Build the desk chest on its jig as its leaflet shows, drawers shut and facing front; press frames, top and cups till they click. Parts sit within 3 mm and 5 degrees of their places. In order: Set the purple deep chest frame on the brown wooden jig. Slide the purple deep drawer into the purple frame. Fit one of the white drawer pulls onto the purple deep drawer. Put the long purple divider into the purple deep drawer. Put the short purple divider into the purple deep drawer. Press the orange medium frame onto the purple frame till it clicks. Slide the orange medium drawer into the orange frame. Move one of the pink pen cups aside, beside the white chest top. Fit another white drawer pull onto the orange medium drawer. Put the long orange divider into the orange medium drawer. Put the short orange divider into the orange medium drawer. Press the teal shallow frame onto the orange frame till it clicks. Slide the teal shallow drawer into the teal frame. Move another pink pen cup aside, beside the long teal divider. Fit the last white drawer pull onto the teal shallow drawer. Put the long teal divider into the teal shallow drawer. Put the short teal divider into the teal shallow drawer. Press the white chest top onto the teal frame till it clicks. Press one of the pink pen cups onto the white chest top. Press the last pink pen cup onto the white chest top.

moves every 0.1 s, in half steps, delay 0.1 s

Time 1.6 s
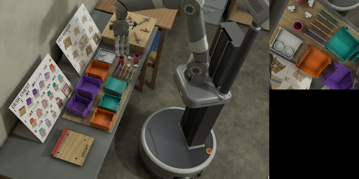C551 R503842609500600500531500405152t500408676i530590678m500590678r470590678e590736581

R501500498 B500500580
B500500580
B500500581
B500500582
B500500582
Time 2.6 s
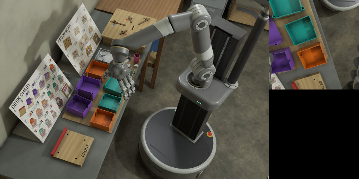C551 R508842526500600500580500441152t500408676i530590678m500590678r470590678e596736554

B500500566
B500500561
B500500555
R499500502 B500500550
B500500544
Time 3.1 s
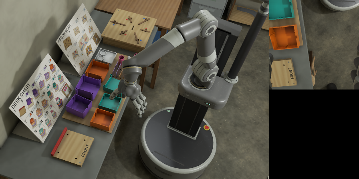C551 R523842499500600500592500461152t500408676i530590678m500590678r470590678e602736546

B500500538
B500500532
B500500525
B500500518
R497500503 B500500510
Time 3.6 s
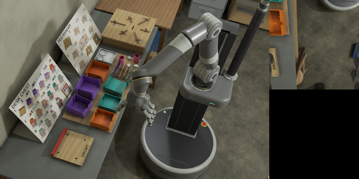C551 R533842486500600500596500471152t500408676i530590678m500590678r470590678e606736542

B501500504
B508500500
R501500498 B521500499
B535500499
B546500500
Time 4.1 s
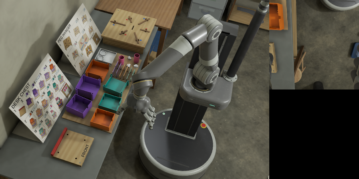C551 R531842478500600500596500472152t500408676i530590678m500590678r470590678e604736534

B553500500
B557500499
B558500499
B556500500
B550500500
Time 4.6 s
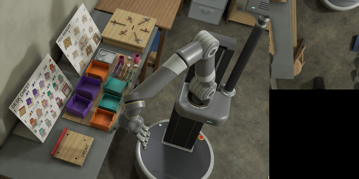C551 R522842448500600500596500472152t500408676i530590678m500590678r470590678e595736504

B540500500
B528500500
B514500500
B504500498
B500500492
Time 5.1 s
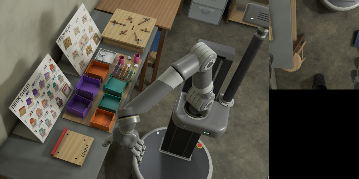C551 R518842435500600500596500472152t500408676i530590678m500590678r470590678e591737491

B499500484
B500500476
R499498502 B500500469
B500500462
R499500502 B500500455
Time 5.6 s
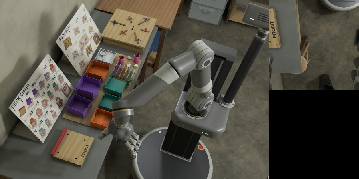C551 R509842446500600500593500462152t500408676i530590678m500590678r470590678e588736495

B500500448
B500500443
R499500502 B500500438
B500500433
B500500429
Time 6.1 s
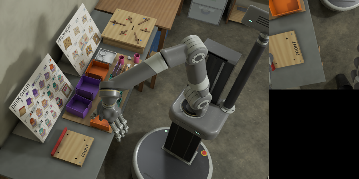C551 R494842474500600500582500442152t500408676i530590678m500590678r470590678e581736503

B500500425
B500500422
B500500420
B500500420
B500500419
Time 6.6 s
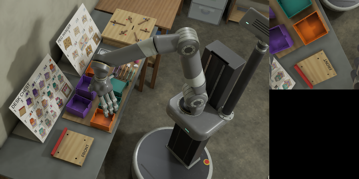C551 R484842514500600500561500420152t500408676i530590678m500590678r470590678e576736516

B500500419
B500500421
B500500423
B500500425
B500500428
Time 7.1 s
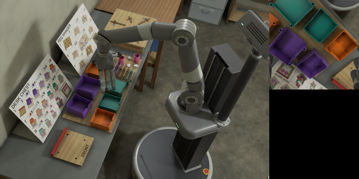C551 R487842556500600500534500406152t500408676i530590678m500590678r470590678e575736529

B500500432
B500500437
B500500442
B500500447
B500500454
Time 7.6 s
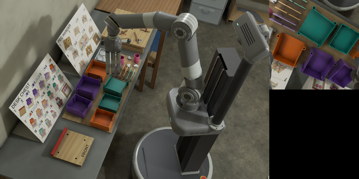C551 R498842586500600500510500401152t500408676i530590678m500590678r470590678e578736540

B500500461
B500500469
R499500497 B500500476
B500500483
R499500497 B500500491
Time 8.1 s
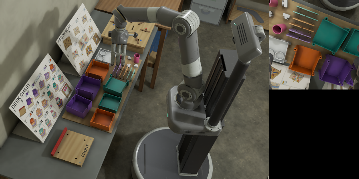C551 R506842600500600500499500400152t500408676i530590678m500590678r470590678e579736545

hold
hold
hold
R498486499t500503500i500497500m500497500r500497500
R495474496t500511500i500489500m500489500r500489500
R487470489500502500500t500511500i500489500m500489500r500489500
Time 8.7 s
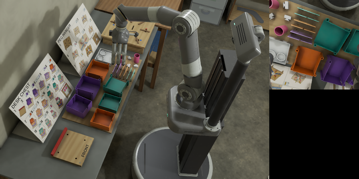C551 R506840600500600500498500400152t500410676i530588678m500588678r470588678e580736544

R474476479500504500500t500510499i500490499m500490499r500490499
R455492467500508500500t500508499i500497499m500497499r500497499
R439510457500510500500i500496500m500496500r500496500
R426530447500512500500t500499501
R422542442500514500500t500511503i500490501m500490501r500490501
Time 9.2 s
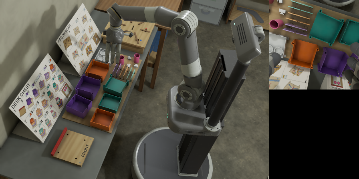C551 R494838591500600500492500400129t500424676i530575678m500575678r470575678e573738544

R421550439500514500500t500502500i500498500m500498500r500498500
R422554442499512502500t500513501i500493501m500493501r500493501
R421556443499512502500t500497498i500503499m500503499r500503499
R425558445499512502500
R435558451501510503500i500504499m500504499r500504499
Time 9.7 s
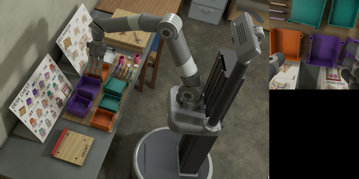C551 R472853575501600500479500402118t500429677i530570678m500570678r470570678e556747544

R449556461501508503500
R471548476499506502500
R487542490
R496536499
R500530500
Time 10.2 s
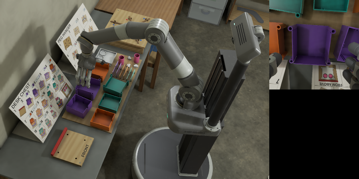C551 R462866567501600500473500404124t500425676i530573678m500573678r470572678e547753544

R502518501
hold
R500500500
hold
R499502502
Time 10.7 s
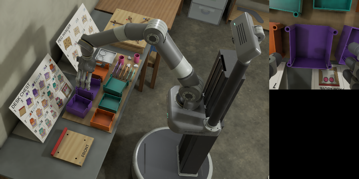C551 R462870567500600500473500404124t500425676i530573678m500573678r470572678e546753545

R500510504
R500522506
R499536508500502500500
R498546510
R498550510500502500500
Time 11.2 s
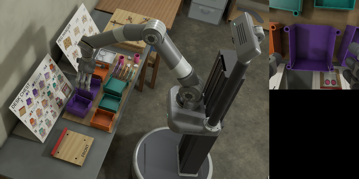C551 R462876569500600500472500404124t500425676i530573678m500573678r470573678e543757546

R498546506
R499542502
R500538500
R500528500
R500518500
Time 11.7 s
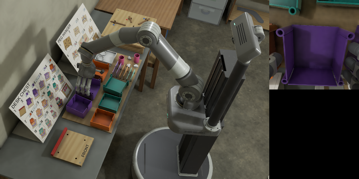C551 R462888570500600500472500404124t500425676i530573678m500573678r470573678e538761548

hold
R500502500
hold
hold
Rt500506500i500494500m500494500r500494500
hold
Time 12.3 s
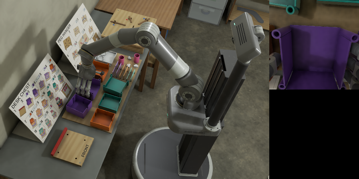C551 R462890570500600500472500404122t500426676i530571678m500571678r470571678e538762549

Ri500494500m500494500r500494500
Ri500494500m500494500r500494500
Ri500494500m500494500r500494500
Rt500502500i500494500m500494500r500494500
Rt500506501i500497501m500497501r500497501
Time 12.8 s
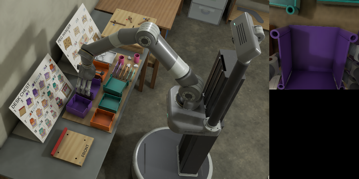C551 R462890570500600500472500404110t500429676i530563678m500563678r470563678e538762548

Rt500523501i500490501m500490501r500490501
Rt500538498i500482500m500482500r500482500
Rt500542497i500479500m500479500r500479500
Rt500543495i500476499m500476499r500476499
Ri500475499
hold
Rm500475499r500475499
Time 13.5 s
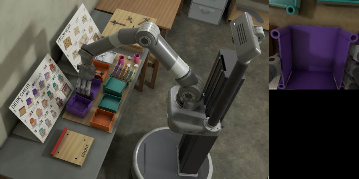C551 R462890570500600500472500404106t500433676i530562678m500562678r470562678e538762548

hold
R500492500
R500480500
R500460496
R500440489
R498428473
R496428449
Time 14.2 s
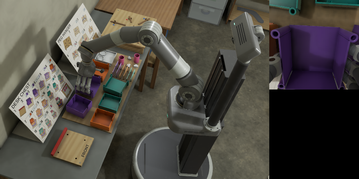C551 R461879568500600500472500404106t500433676i530562678m500562678r470562678e543756546

R492440426
R490456410
R489472401
R491484398
R489492395
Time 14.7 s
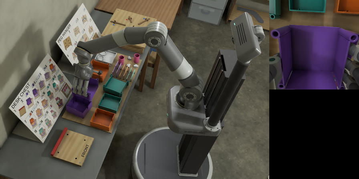C551 R459867545500600500472500404106t500433676i530562678m500562678r470562678e546751535

R490500393
R489506395
R489506395
R489506395
R489508395
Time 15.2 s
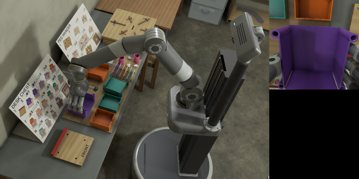C551 R456867515500600500472500404106t500433676i530562678m500562678r470562678e543753524

R489508395
R489508395e484518449
R490510393e484522447
R489512395
R490516404
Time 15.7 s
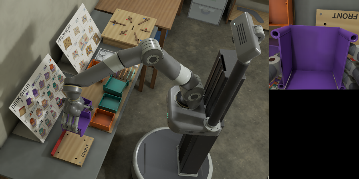C551 R453870485500600500472500404106t500433676i530562678m500562678r470562678e538760510

R491520413
R494526433
R497534464
R498536489
R501536498
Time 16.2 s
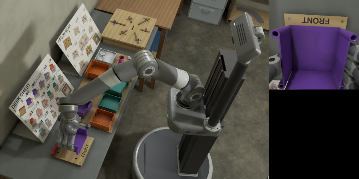C551 R451878468500600500472500404106t500433676i530562678m500562678r470562678e533767503

R502526501
hold
R500500500
hold
R500500500
